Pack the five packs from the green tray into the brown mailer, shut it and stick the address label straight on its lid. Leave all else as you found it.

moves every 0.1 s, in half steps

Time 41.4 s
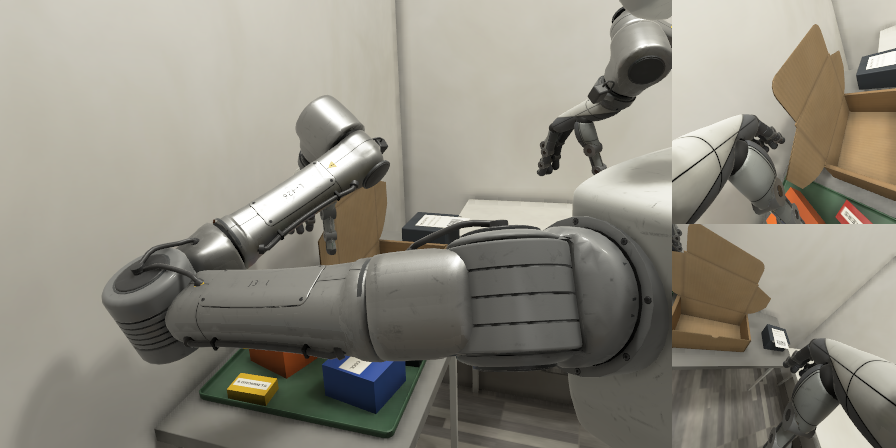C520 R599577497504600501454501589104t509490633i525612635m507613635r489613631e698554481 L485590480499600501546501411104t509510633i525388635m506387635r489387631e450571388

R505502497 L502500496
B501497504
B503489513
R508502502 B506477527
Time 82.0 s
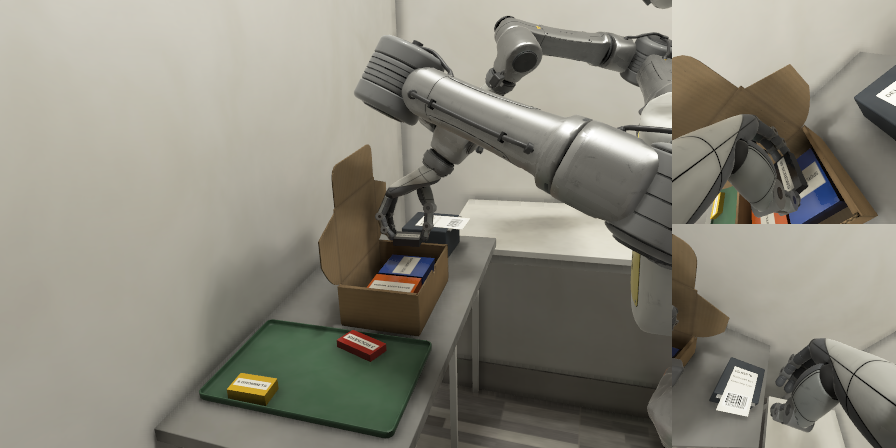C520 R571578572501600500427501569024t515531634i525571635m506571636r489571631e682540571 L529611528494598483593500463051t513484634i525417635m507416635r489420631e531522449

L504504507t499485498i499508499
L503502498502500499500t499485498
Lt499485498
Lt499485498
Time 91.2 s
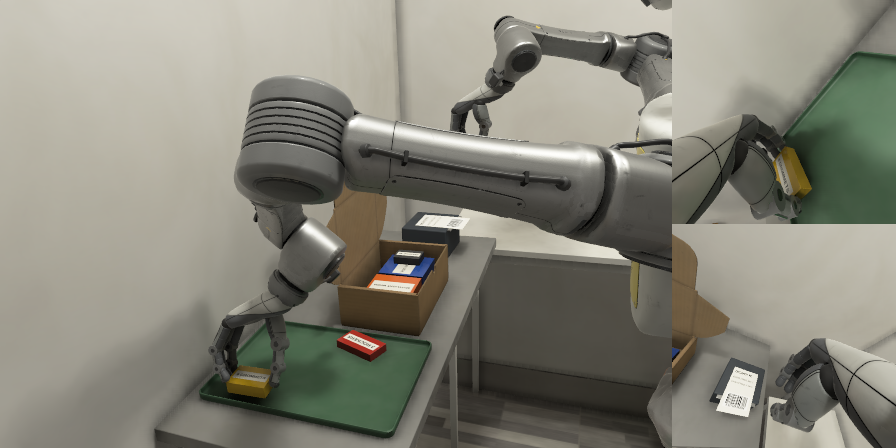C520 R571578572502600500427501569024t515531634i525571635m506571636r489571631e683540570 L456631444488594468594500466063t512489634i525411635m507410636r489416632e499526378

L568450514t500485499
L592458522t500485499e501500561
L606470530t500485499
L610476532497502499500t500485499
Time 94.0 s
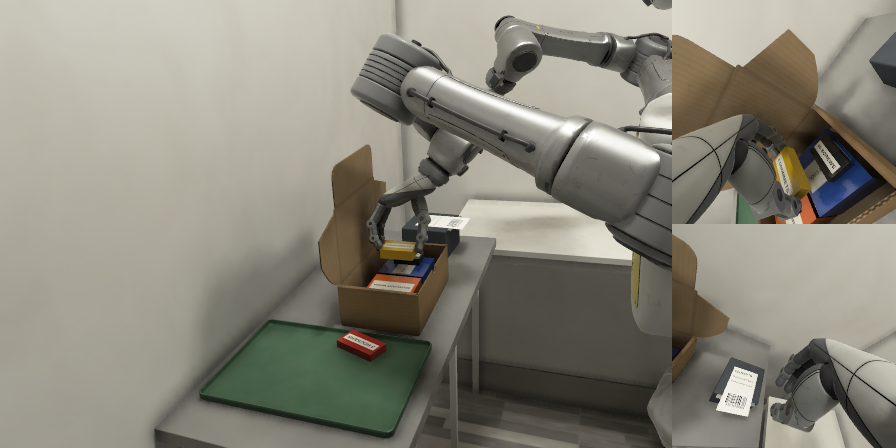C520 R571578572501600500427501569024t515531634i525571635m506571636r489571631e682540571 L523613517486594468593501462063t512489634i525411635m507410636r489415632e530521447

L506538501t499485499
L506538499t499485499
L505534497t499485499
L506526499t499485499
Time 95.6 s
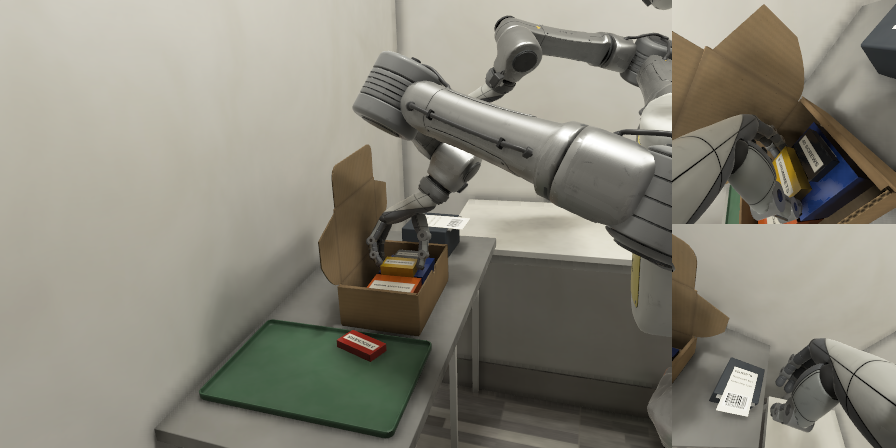C520 R571578572501600500427501569024t515531634i525571635m506571636r489571631e682540571 L523622517487594468593501463068t512492634i525408635m507408636r489413632e530527450

Lt499505500r500489500
Lt500502500
L506498499
L506482499
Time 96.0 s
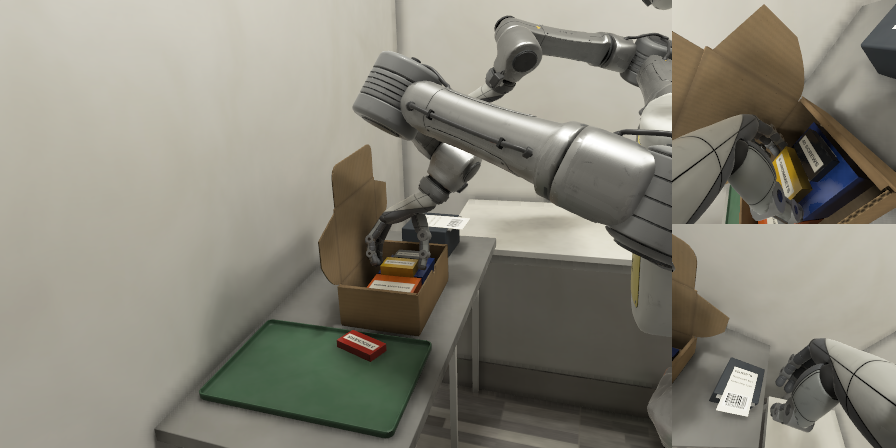C520 R571578572501600500427501569024t515531634i525571635m506571636r489571631e682540571 L523622517487594468593501463078t511496634i525402635m507403636r489402632e530527450

L508462497
L508454497
L505458497
L503474498
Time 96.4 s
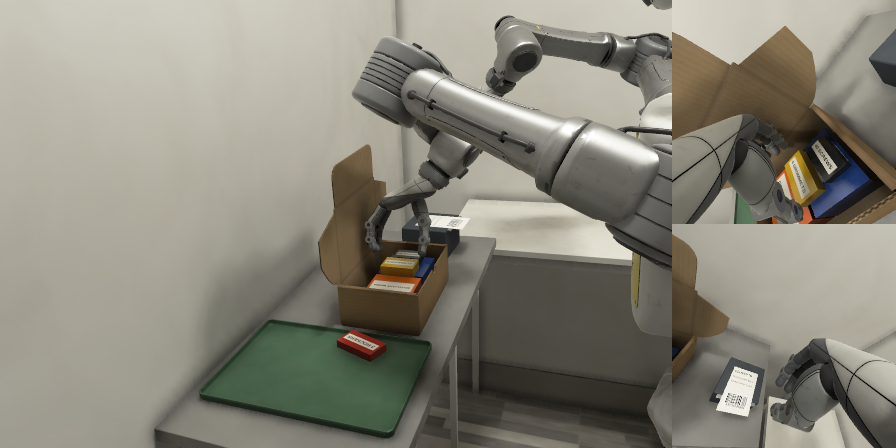C520 R571578572501600500427501569024t515531634i525571635m506571636r489571631e682540571 L523614517486594468593501463077t511496634i525402635m507403636r489402632e530521448

L506492499
hold
hold
L506484491t500502500i500498500m500498500r500498500
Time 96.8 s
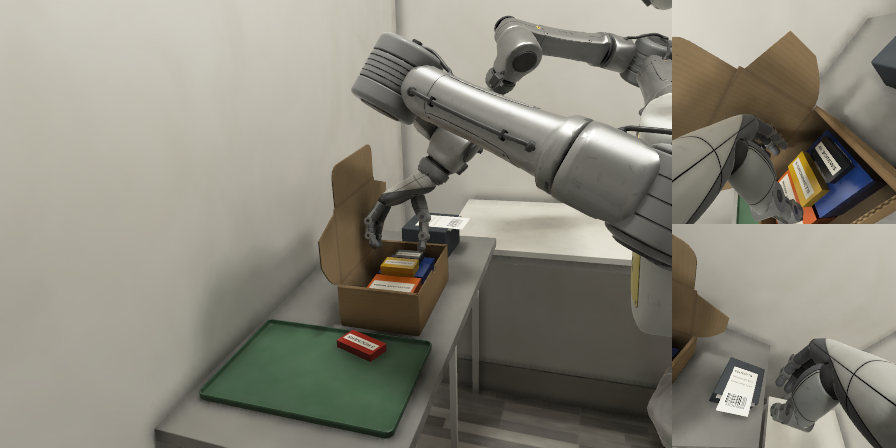C520 R571578572501600500427501569024t515531634i525571635m506571636r489571631e682540571 L523612517487594468593501463077t511496634i525402635m507403636r489402632e530521448

L506470480502502499500t499505500i500495500m500494500r500494500
L504474450507506496500t499507500i500493500m500492500r500492500
L502486421509510492500t499506500
L500496398511514491500
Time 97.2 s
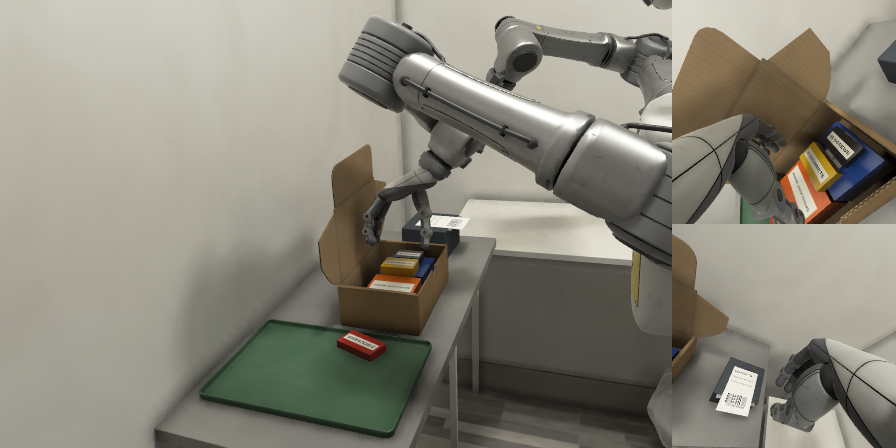C520 R571578572501600500427501569024t515531634i525571635m506571636r489571631e682540571 L522607508487595473591500459091t510503634i525395635m507395636r489394632e525514438

L501500393511514491500
L501502393511514491500
L500504394509516492500
L487514397511518491500
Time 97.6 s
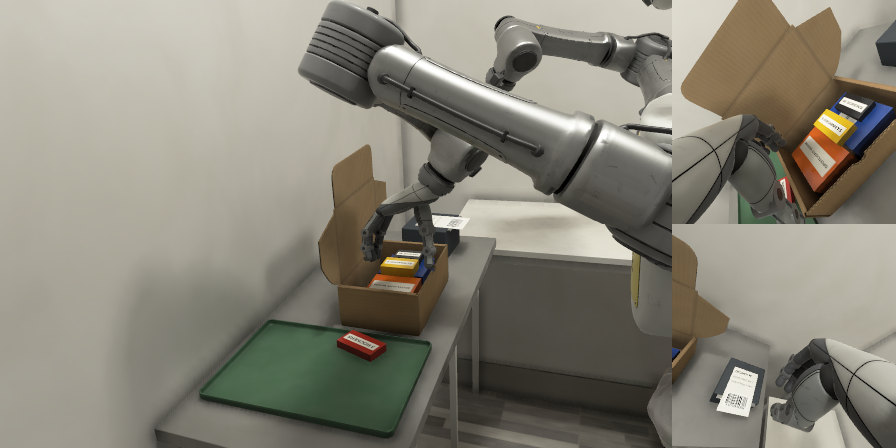C520 R571578572501600500427501569024t515531634i525571635m506571636r489571631e683540570 L521607486490598483586500448093t510504634i525395635m507394636r489394632e514509416

L473524404511518488500
L452538419511518488500e438562371
L435548442512518490500e449570385
L430552464511516491500
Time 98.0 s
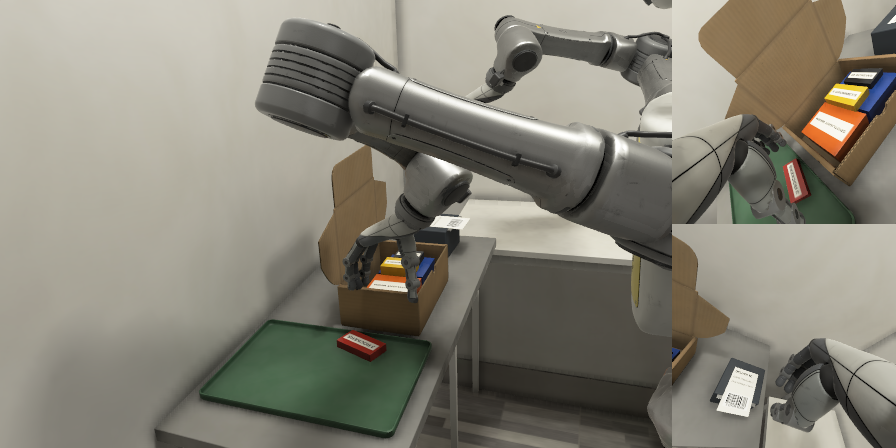C520 R571578572501600500427501569024t515531634i525571635m506571636r489571631e683540570 L511614470496600494577499436093t510504634i525395635m507394636r489394632e504515388

L434552478509514492500
L448542485507510493500
L466530488505506497500
L486516492
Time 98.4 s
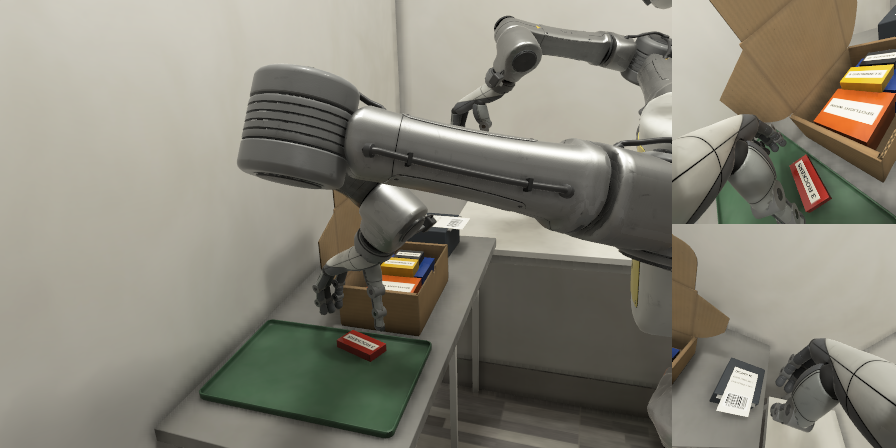C520 R571578572501600500427501569024t515531634i525571635m506571636r489571631e683540570 L498622467500600500572500430093t510504634i525395635m507394636r489394632e501523374

hold
L509504499499500498500
hold
hold
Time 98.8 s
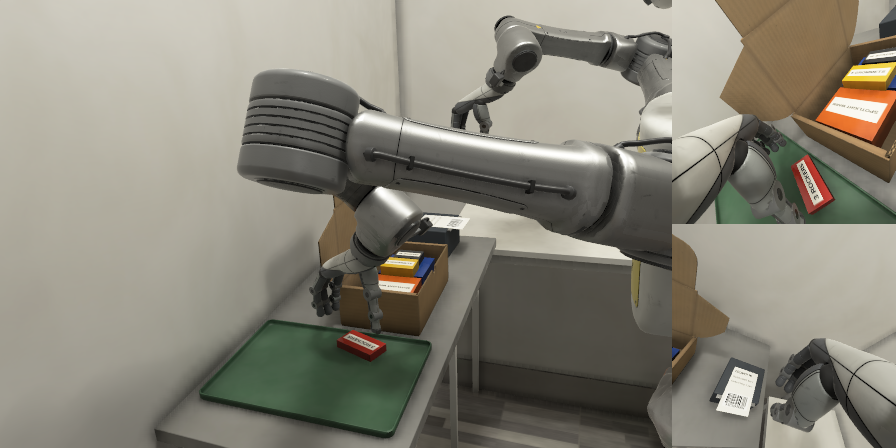C520 R571578572501600500427501569024t515531634i525571635m506571636r489571631e683540570 L497623467500600500571500430093t510504634i525395635m507394636r489394632e500524374

L508522495
R517498508 L508542495
L508556495
L507560496
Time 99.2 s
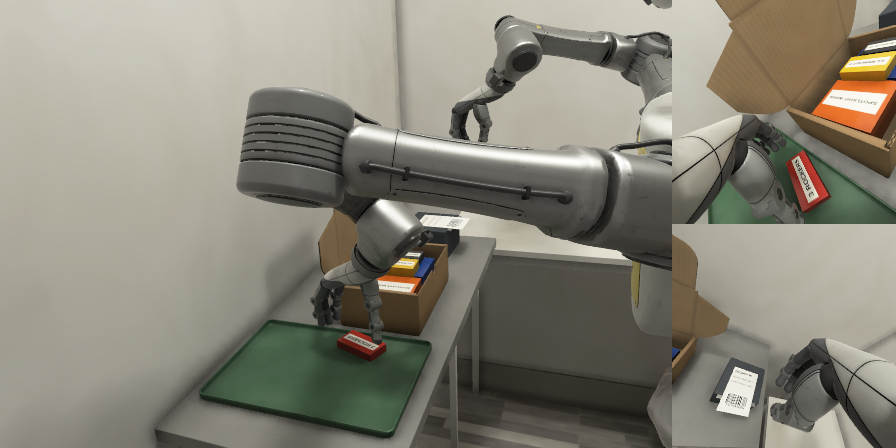C520 R571578572501600500427501569024t515531634i525571635m506571636r489571631e683540570 L497629467500600500571500430093t510504634i525395635m507394636r489394632e499528375

L507554496
L507542496
L508524495
hold
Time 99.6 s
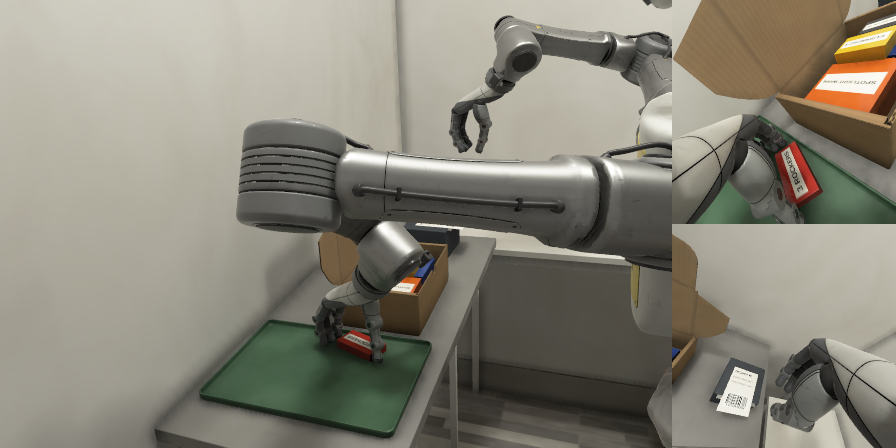C520 R571578572501600500427501569024t515531634i525571635m506571636r489571631e683540570 L497637467500600500571500430093t510504634i525395635m507394636r489394632e497535377

hold
hold
Li500502500m500501500r500501500
Lt501496500i500505500m500505500r500504500
Lt501493500i500508500m500508500r500507500
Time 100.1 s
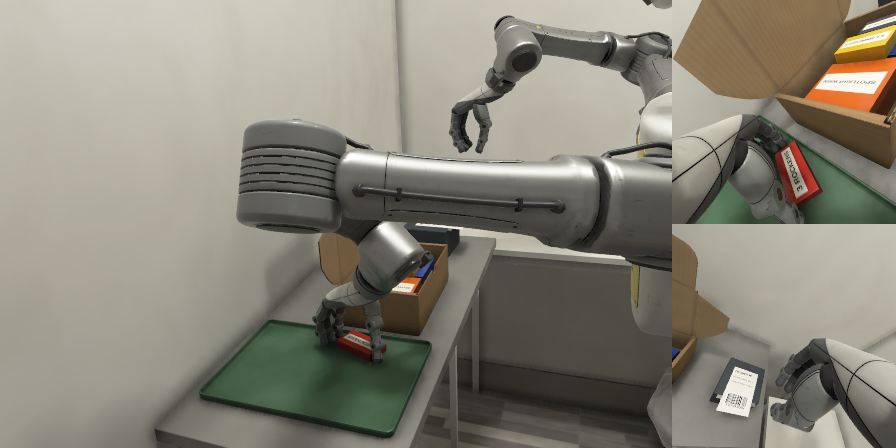C520 R571578572501600500427501569024t515531634i525571635m506571636r489571631e683540570 L497637467500600500571500430088t510502634i525398635m507397636r489396632e497535377

Lt502490500i500510500m500510500r500510500
Lt502490500i500505500m500505500r500510500
Lt500502500i499500500m500505500r500504500
Lt500498500i499502500m500501499r500504500
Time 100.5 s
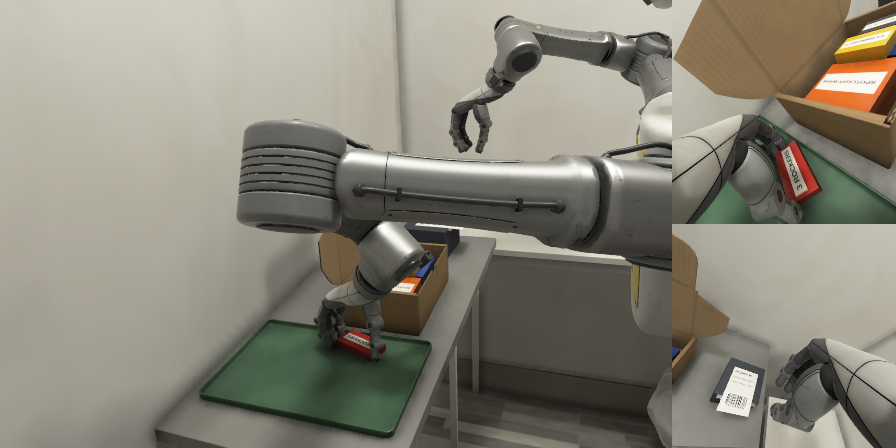C520 R571578572501600500427501569024t515531634i525571635m506571636r489571631e683540570 L497637467500600500571500430077t511496634i525403635m507403636r489406632e497535377

Lt500492500i499506500m500502499
Lt501484500i500509500m500502499
Lt500485500m500504500
Lt500485500i500510500m499506500r500502500
Lt500485500
Lt500485500i499510500r500502500
Lt500485500
Lt500485500m500505500
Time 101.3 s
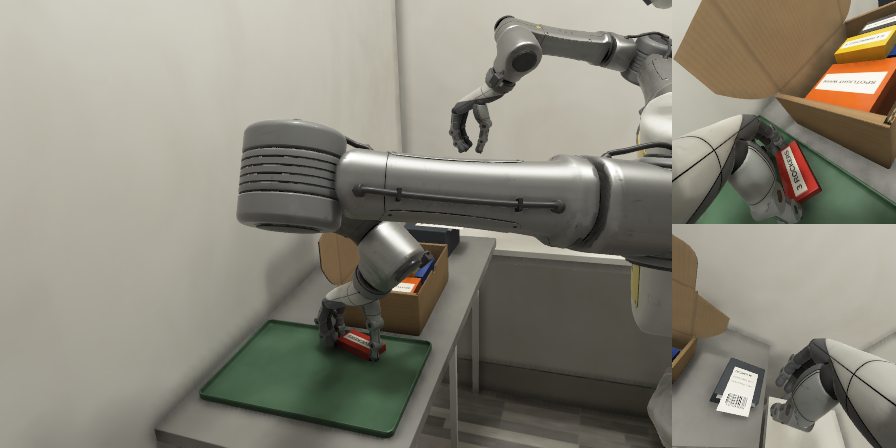C520 R571578572501600500427501569024t515531634i525571635m506571636r489571631e683540570 L497637467500600500571500430075t511495634i525405635m506404635r489410632e497535377

Lt500485500
Lt500485500
L508506495t500485500
Lt500485500
Lt500485500
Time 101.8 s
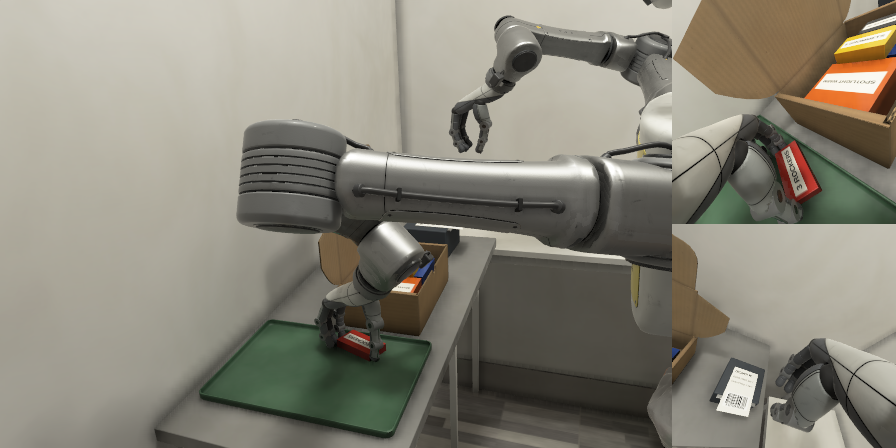C520 R571578572501600500427501569024t515531634i525571635m506571636r489571631e683540570 L497637467500600500571500430075t511495634i525405635m507404635r489410632e497535377

L507506493t500485500
Lt500485500
L508506495t500485500
L508494495t500485500
L508474495497498499500t500485500
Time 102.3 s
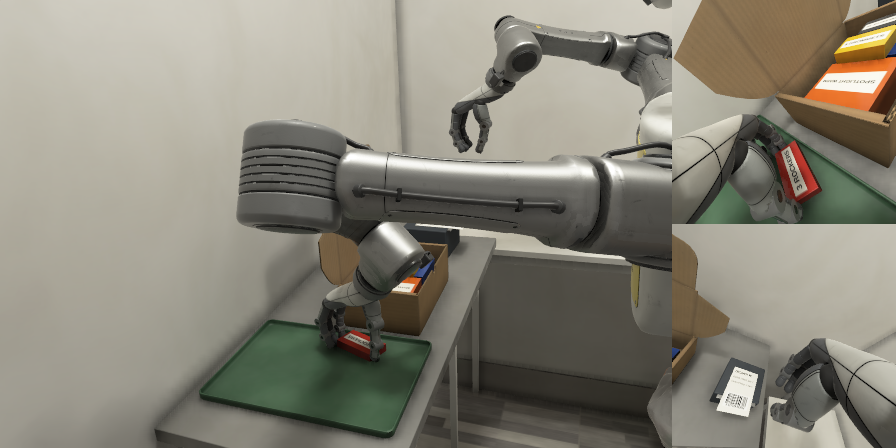C520 R571578572501600500427501569024t515531634i525571635m506571636r489571631e683540570 L497636467500600500571500430075t511495634i525405635m507404635r489410632e497534377

L521452489497496499500t500485500e504478518
L542436481500492500500t500485500e507468512
L566428473500488500500t500485500
L581428471497482499500t500485500
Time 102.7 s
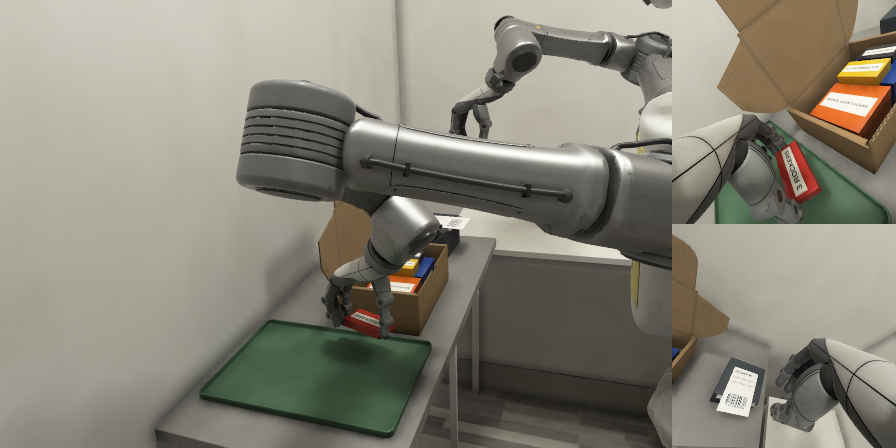C520 R571578572501600500427501569024t515531634i525571635m506571636r489571631e683539570 L503623464499600501575502434075t511495634i525405635m507404635r489410632e500524374

L579440498496478498500t500485500
L562458546496476498500t500485500
L541476588497478499500t500485500
L524490610499480498500t499485500e505526629
